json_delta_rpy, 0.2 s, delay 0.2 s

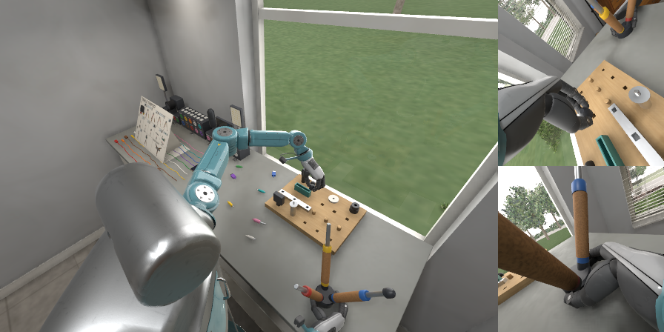R 458 156 17, -3 93 -36, 100 3 0, 60, tips 15 9 124, 24 85 126, 7 84 125. L 446 545 142, 3 9 -100, -77 64 3, 15, tips 15 -30 124, 23 -61 126, 6 -60 125. Base. Camera 286 -167 863, -11 75 -65, 99 9 -6

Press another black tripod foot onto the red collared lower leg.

{"right": {"grip": 0.47}, "left": {"position": {"x": -11.2, "y": -42.5, "z": 25.0}, "rotation": {"roll": 2.5, "pitch": -0.3, "yaw": -7.7}, "grip": 0.01}}
